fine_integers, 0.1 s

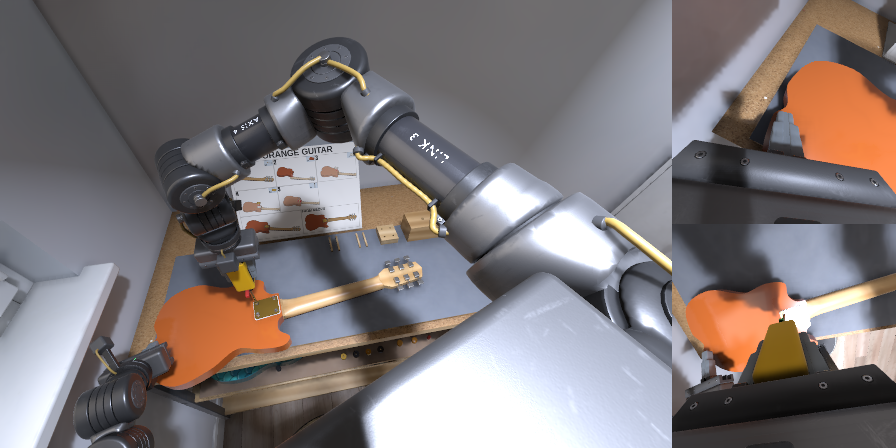R 498 -9 220, 0 -1 -100, -29 -96 0, 42. L 506 238 75, 71 -3 -70, -4 -100 0, 0. Base. Camera 117 -38 747, 58 -32 -75, -49 -87 0
49794,-903,21970,31032,-4521,85,4182,50577,23832,7527,28840,-623,12048,0,0,0,0

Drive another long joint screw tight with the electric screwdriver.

49553,-753,23255,31048,-4417,10,3171,50583,23844,7235,28892,-637,11937,0,7,-3,-2
